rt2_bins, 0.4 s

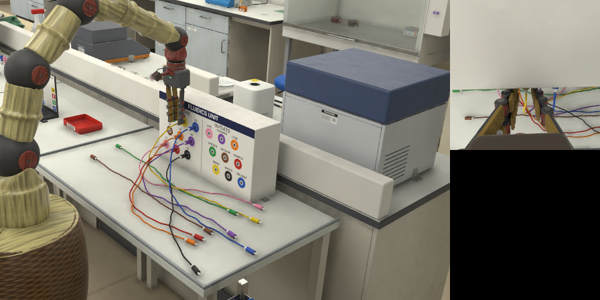R 659 103 204, 4 0 -100, 1 -100 0, 25. Base. Camera -499 -1369 889, 63 67 -39, 74 -67 4

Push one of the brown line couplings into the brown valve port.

0 87 176 129 128 127 187 207 128 128 128
